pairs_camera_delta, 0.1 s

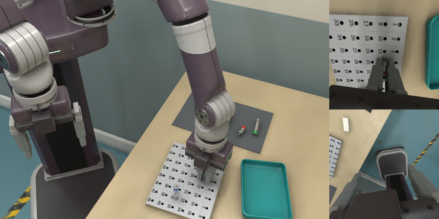R -217 67 672, 1 72 70, -96 21 -20, 94. L 100 159 824, 1 72 69, 87 34 -36, 12. Camera 722, -1 -72 -70

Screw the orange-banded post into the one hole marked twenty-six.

R: position x=+0 y=+0 z=+0 rotation rx=+0.0 ry=+0.1 rz=+0.0 | L: position x=+0 y=-1 z=+0 rotation rx=+0.3 ry=-20.5 rz=-19.8 grip=-12
